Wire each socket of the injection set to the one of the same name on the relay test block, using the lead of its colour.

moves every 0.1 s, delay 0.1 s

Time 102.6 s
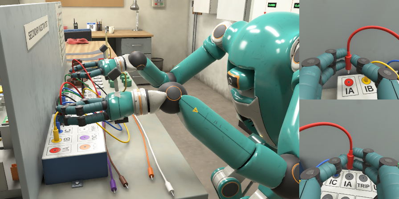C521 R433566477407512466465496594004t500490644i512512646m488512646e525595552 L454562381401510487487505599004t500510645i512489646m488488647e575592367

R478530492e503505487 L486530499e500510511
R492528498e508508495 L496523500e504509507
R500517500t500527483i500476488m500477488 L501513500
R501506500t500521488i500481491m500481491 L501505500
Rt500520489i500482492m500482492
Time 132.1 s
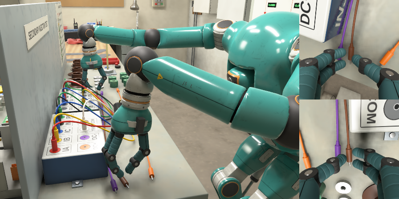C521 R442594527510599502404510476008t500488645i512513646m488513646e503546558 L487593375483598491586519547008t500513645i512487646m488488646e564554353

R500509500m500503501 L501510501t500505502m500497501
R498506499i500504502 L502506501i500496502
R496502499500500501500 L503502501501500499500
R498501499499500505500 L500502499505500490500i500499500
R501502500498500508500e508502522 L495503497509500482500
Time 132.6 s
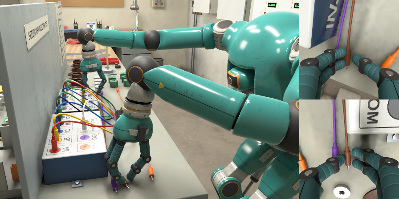C521 R441597527510599503403510476010t500486646i512513646m488512646e503547557 L488597376484598492587518547010t500514645i512487647m488487646e565556353

R502503501498500506500 L495503499508500486500
R501503501 L498503500
hold
hold
hold
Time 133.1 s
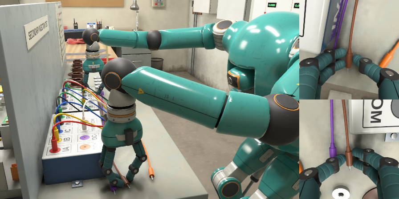C521 R442597527501600500403501476010t500486646i512513646m488513646e505548563 L487598375501600502588498547010t500514645i512487646m488487646e558555358

Rt500505500i500496500m500496500 Lt500495500i500505500m500504500
hold
Rt500501500i500495500m500501500 Lt500499500m500499500
Rt500503498i500498499m500498499 Lt500497498i500502499m500502499
Rt500505497i500497498m500497498 Lt500495497i500503498m500503498
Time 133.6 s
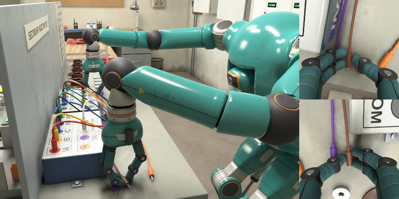C521 R442597527501600500403502476008t500487646i512511647m488512647e505548563 L487598375501600502588498547008t500513646i512489647m488487647e558555358

Ri500498499
R500501499t500506498i500497499m500496499 L501501500i500503499m500503499
R500498499 L501498500
R500495499 L500496500
R500493499 L499493500
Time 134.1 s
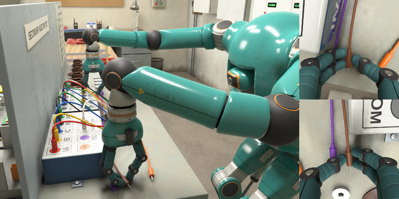C521 R442597527502600500403502476007t500488645i512511647m488512646e505548563 L487598375501600501588498547007t500512645i512488647m488488646e558555358

R500494499 L499493501t500497500
R500497500
R500499500 L500499500t500497499
Lt500496498m500502500
hold
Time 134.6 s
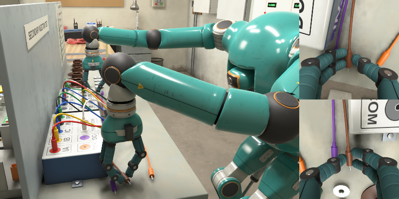C521 R442595527502600500403502476007t500488645i512512647m488512647e505547563 L487596376501600501588498547007t500512646i512489647m488488646e557554358

hold
hold
R504498500500500503500 L501496501498502502500
R510496500500500507500 L502491503496504505500
R517493501500499510500 L503486506495506509500
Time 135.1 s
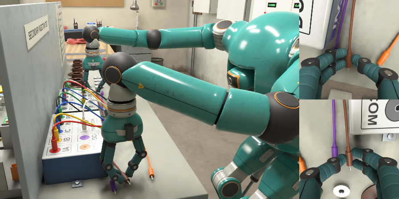C521 R442595526500600500403500476007t500488645i512512647m488512647e505547564 L487595376500600500589500546007t500512645i512488647m488488647e558554357

R521491500499499512500 L503483508493507511500
R520488496499499513500 L501482509493508511500
R517487492499499514500 L499482509493509511500
R513486488499499514500 L498483510493509512500e508492493
R509485486499499513500 L498483510492508512500
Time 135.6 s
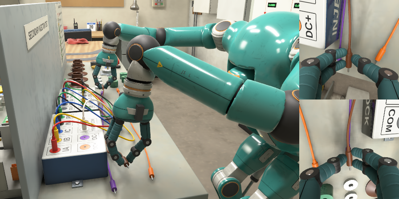C521 R451589525477597500406478474007t500488645i512512647m488512647e513546580 L487586379480597490592522533007t500512645i512488647m488488647e563551353

R505485484499498513500 L497483511493508512500
R501487482499499513500 L495485510493508511500
R493491479500499509500 L487489509495506507500
R485497479500499504500e488503482 L480495507498503504500
R483504484e489502483 L480503504t500497499m500503499
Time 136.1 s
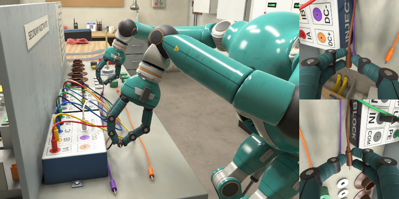C521 R452582516455589498414456473007t500488645i512512647m488512647e514546580 L484577384459589481589544516007t500512645i512488647m488488647e564548352

R488509491 L487508501
R492511496t500504498i500495498m500495498 L492509500
R494510498 L495510499
R497511494 L496512499
R500514491 L496512501
